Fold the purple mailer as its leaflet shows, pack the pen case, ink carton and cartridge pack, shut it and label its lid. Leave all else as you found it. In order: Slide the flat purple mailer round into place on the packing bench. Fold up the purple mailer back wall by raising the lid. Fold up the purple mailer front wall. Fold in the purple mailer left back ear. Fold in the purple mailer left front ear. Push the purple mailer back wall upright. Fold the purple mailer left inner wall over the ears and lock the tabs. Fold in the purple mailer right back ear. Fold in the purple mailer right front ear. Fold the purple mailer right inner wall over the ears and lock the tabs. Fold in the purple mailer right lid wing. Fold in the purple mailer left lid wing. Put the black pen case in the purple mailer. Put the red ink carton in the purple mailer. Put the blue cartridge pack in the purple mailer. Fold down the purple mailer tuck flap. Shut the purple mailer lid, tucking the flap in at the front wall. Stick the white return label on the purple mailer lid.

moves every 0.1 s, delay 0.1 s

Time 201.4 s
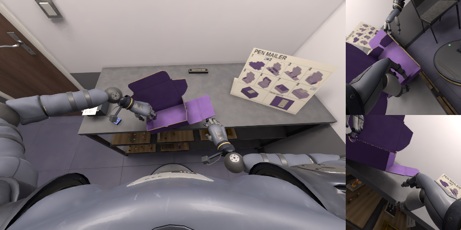C560 R545645311492588546482453587050t516523626i520582629m504594625r487597622l473597606e628584257 L462645326501600501400501506031t515474625i521446621m502411630r488432621l473431610e379567287 E497560

R489490512493484498500i501508497 Li500485505m501518496
R490492512493483497500t499474500i501514498m500504500r500500499l499500500 Li500484505m501509497
R490492513493482497500t500493500i500503499m500499500r500497500l500498501 Li500483505
R490493513494482498500t500494500i500504499m500504500r500503500l500502499 Li500484503
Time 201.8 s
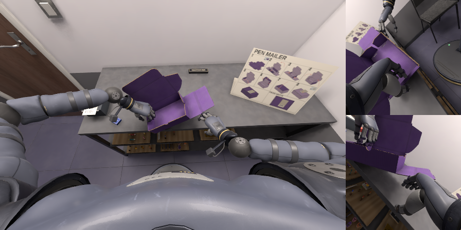C560 R540640315486593533460464584065t515508624i521588626m504588625r487589622l472591608e630576261 L462645326501600500400501506023t515474625i521440624m504431626r488432621l473431610e379567287 E497560

R491495512495482498500t500498500i500501500m500501500r500501500 Li500486502
R493498511497482498500e499487515 Li501489501
R494501510498482499500t500501500i500499500r500499500l499502499e498486517 Li501494500
R494502510498482499500t500501500i500499500r500499500e496487519 Li501495500
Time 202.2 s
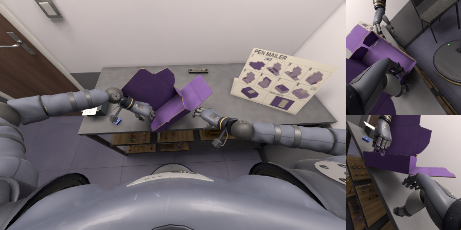C560 R535638319482596522437472572072t515503624i521591626m504590625r487591622l473590609e631570266 L462645326501600500400501506028t515474625i521428626m504433625r488432621l473431610e380567287 E497560

R493502511499481499500i500501500r500498500l499502499 Li500499500
R493502511499481499500t500505500i500498500m500498500r500499500 Li500502500
R493502510499481499500t500501500i500501500m500499500r500499500l499502499 Li500504500
R494502509499483500500t500506500i500497500m500498500 Li500505500
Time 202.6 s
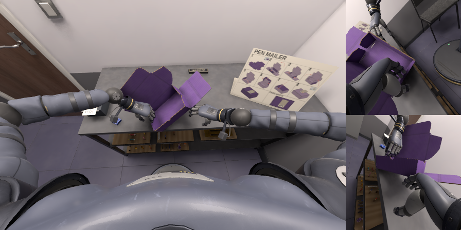C560 R532639324478597514419474552070t515505624i521590626m504590625r487590622l473588610e628563276 L462646326501600501400501506030t515474625i521425626m504433625r488432621l473431610e380567287 E497560

R496503508500485502500t500499500i500499500m500499500 L500501500i500505500
R498505507500485504500t500502500r500499500 Li500504500
R499506507501484505500t500499500i500498500m500499500r500498500l499502499 Li500503499
R499506507501483505500t500499500e476486527 Li500503499
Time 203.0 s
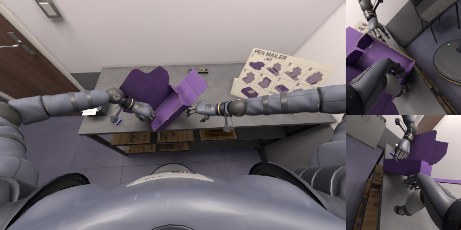C560 R530640327472596509409471531066t515508624i521588626m504588625r487589622l473587610e620548293 L462646326500600501400500507027t515474625i521431626m504433625r488432621l473431610e380567287 E497560

R497507505500482506500t500499500i500499500m500499500r500499500l499503499e479500521
R497507504500482506500i500499500m500499500r500499500e482508517 Le500503500
R496506505500482506500t500501500e486513514
R494506505500483506500t500504500i500499500r500498500l500501499e487516511 Li500499500e500500499
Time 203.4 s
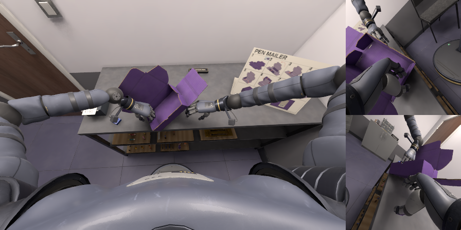C560 R529642329463593501407463506065t515507624i521587626m504587625r487587622l473586610e610545303 L462646326500600500400500507025t515474625i521434625m504433625r488432621l473431610e380567287 E497560

R494507504500486505500t500512500i500495500m500497500e487518510
R495504503501491503500t501520498i500490499m500494499e492513506
R497502501t500497500i500500499m500499500l499503499e497506502
Ri500504500l499503499 Li500499501
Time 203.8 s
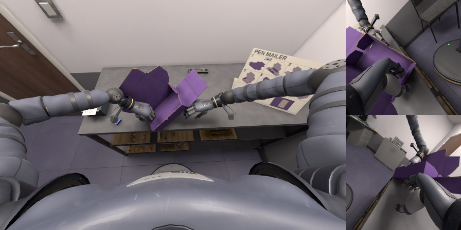C560 R527645331457590493411456486049t515519624i521581625m504583625r488586622l474584611e605552307 L462646326500600500400500507026t515474625i521434625m504433625r488432621l473431610e380567287 E497560

R500499500500500500500l499504499
hold
Rt500501500i500499500m500499500r500499500
R497501500t500504500i500498500r500497500l499499499
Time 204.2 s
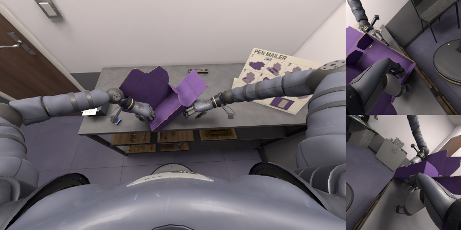C560 R526645331457590493411456486060t515509625i521585625m504584625r488586622l473585610e605553307 L462646326500600500400500507026t515474625i521433626m504433625r488432621l473431610e380568287 E497560

R492503500t501512499i500494500m500497499r500494500l499496499 Li500500499
R489504499500500498500t501521497i500489499m500494499e497505502
R488505499501500496500t502532492i500482497m500490498r500495500l499497498e497503502
R488505498501500492500t501521495i500487498m500491499e493497505
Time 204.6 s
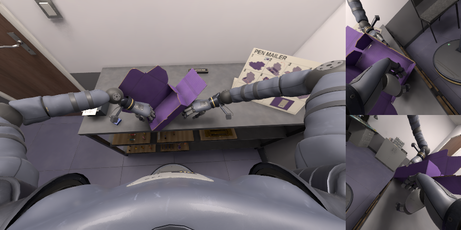C560 R524646331458590493411457486043t516521624i521578625m504581625r488580622l473581610e604554308 L462646326500600501400500507026t515474625i521433625m504433625r488432621l473431610e380567287 E497560

R488506499502500488500t499487503i500503501m500498501r500497500l500497500e486490510
R491507499503500486500r500498500e486489510
R494508499502500487500t499484504i500504502m500499501r500496500l500495500e487490509
R498509500502500490500i500500501l500497500e489494507
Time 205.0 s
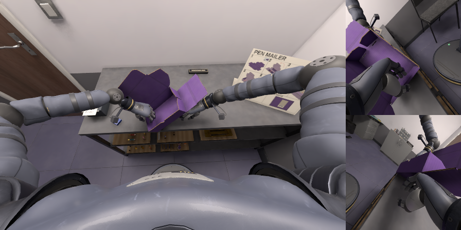C560 R519650330473596496405472485034t515525624i521573625m504575625r488577622l472579609e599552311 L462647326500600500400500507026t515474625i521433625m504433625r488432621l473431610e380568287 E497560

R500510500502500492500t500501500m500499500r500499500l500499500e488495507
R501511499501500493500t500503500i500499500r500496500l500497500e489497506
R502511499501500493500t500510499i500495499m500498500r500494500l500494500e489500506
R502510499501500494500t500504500i500494500m500496500r500496500l500496500
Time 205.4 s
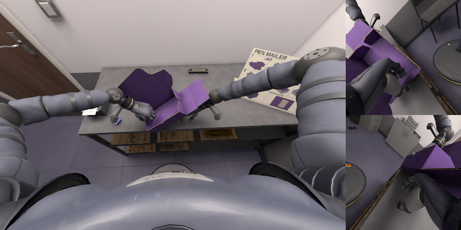C560 R519654330486599498402485484036t515522624i521573626m504573625r488573622l472575609e594549314 L462646326500600501400500507026t515474625i521433625m504433625r488432621l473431610e380568287 E497560

R501508500501500495500t500503500i500495500m500495500r500496500l500496500
R502505500t500502500i500495500m500495500r500496500l500496500
R503501500t500503500i500496500m500495500r500495500l500495500
R503499500500500501500t500504500i500496500m500495500r500495500l500495500
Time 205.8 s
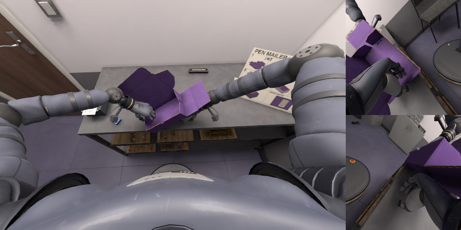C560 R521657330493600499402493484024t515528624i521566625m504568625r488567622l472569609e591548316 L462646326500600500400500507026t515474625i521433625m504433625r488432621l473431610e380567287 E497560

R503498500500500502500t500501500i500499500m500499500r500495500l500495500
R503499500500500502500t501510497i500494498m500498499r500496500l500496500
R502499499500500502500t500503500i500495500m500496500r500497500l500497500
R502499499499500502500r500496500l500496500e509505495
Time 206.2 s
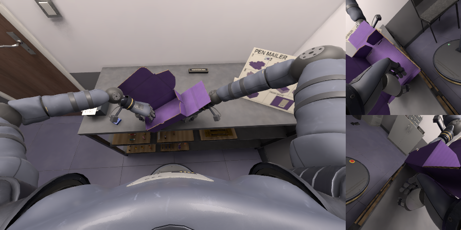C560 R522656330491600499402491484016t516532624i521562625m504564625r488561622l472563609e593549315 L462646326500600500400500507026t515474625i521433625m504433625r488432621l473431610e380567287 E497560

R502499500499500502500t499499502i500498501m500496501e510507494 Le501496502
R503499500500500502500t499502501i500495500m500495500r500495500l500495500
R503499500500500502500t500504500i500494500m500495500r500495500l500495500
R502499500t500506500i500494500m500494500r500494500l500495500e506506496
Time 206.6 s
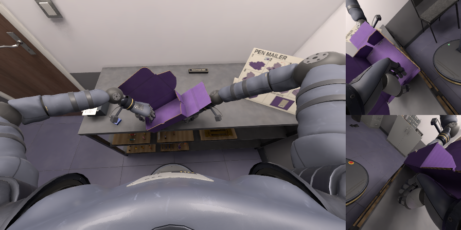C560 R523656330488599498402488484008t515535625i521557626m504559626r488557622l472558609e596552313 L462646326500600500400500507026t515474625i521433625m504433625r488432621l473431610e380567287 E497560

R500497500t500506500i500496500m500495500l500496500
R500497500t500505500m500495500l500498500
Rt501509497i499494498m500497499
Rt502518493i499489496m500495498
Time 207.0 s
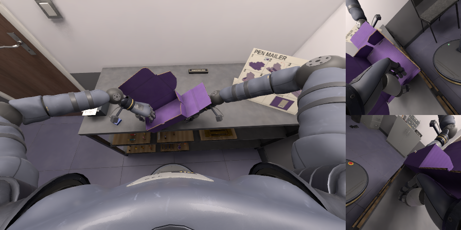C560 R523656330487599498402487484000t515540625i521552626m504552626r488551622l472553609e598553312 L462647326500600500400500507026t515474625i521433625m504433625r488432621l473431610e380567287 E497560

Rt502516494i499490496m500496498
Rt501509497i500493497m500498499
Rt500501499i500498499m500501500
Rm500501500
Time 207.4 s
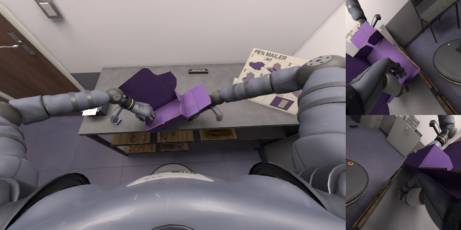C560 R523656330487599498402487484000t515543624i522552626m504550625r488551622l472553609e598553312 L462647326500600500400500507026t515474625i521433625m504433625r488432621l473431610e380567287 E497560

Rm500499500
Rt501503499m500499500
Ri500497499
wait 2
R500499499i499497499
hold
R500499499
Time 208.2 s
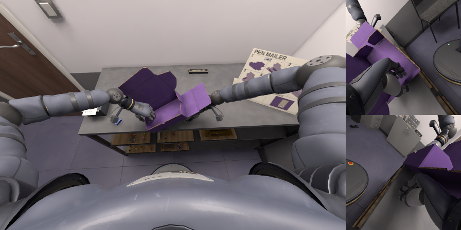C560 R523655330487599498402486484000t515542624i522552626m504550625r488551622l472553609e598553312 L462647326500600500400500507026t515474625i521433625m504433625r488432621l473431610e380567287 E497560

hold
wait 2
R500499500
R500498500
hold
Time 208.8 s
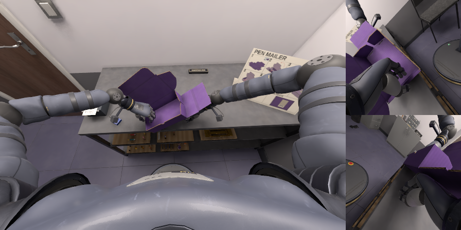C560 R523655330487599498402487484000t515542624i521552626m504550625r488551622l472553609e599552312 L462647326500600500400500507026t515474625i521433625m504433625r488432621l473431610e380567287 E497560

hold
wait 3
L500489500
R501499500500501501500 L500480500t500501500i500499500m500499500r500499500l500499500
R508499503500504503500t500501499i500499499m500501499r500502500l500501500 L502479501499497501500
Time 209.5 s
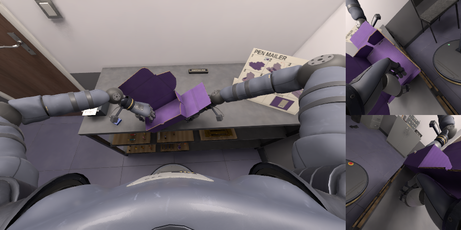C560 R523655330487599498402487484000t515542624i521552626m504550625r488551622l472553609e599552311 L462645326500600500400500507026t515474625i521433625m504433625r488432621l473431610e380566287 E497560

R515499505500507505500t500497500i500502500m500504500r500504500l500504500 L505483502498494501500t500503500i500497500m500497500r500497500l500496500
R519499506500509505500t500492501i500508500m500508501r500508500l500507500 L508488504497489501500
R520498507500510505500t500495501i500505500m500506501r500506500 L510494505496485501500t500504500i500497500m500496500r500496500l500496500
R518498507500510506500t500493500i500507499m500508500r500508500l500507500 L511496506496484501500i500497500
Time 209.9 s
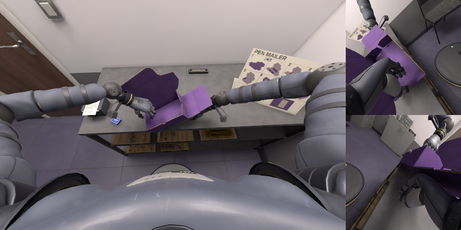C560 R528654332481598500402481493001t515539624i521554626m504554625r488555622l473557609e606555306 L464637327499600498400499497031t515476625i521430625m504430625r488430621l473427610e379563287 E497560

R517499506500509506500t500497500i500503500m500503500r500503500l500504500 L511496506496484501500t500504500i500497500m500497500r500496500l500497500
R518499505500509506500t501494500i500506500m500506500r500506500l500506500 L512495506496484501500i500497500m500497500r500497500l500497500
R519499504500510505500r500503500 L511496505496485501500t500503500
R517499502500511504500t500494500i500506500m500506500r500506500l500506500 L507498503497490501500
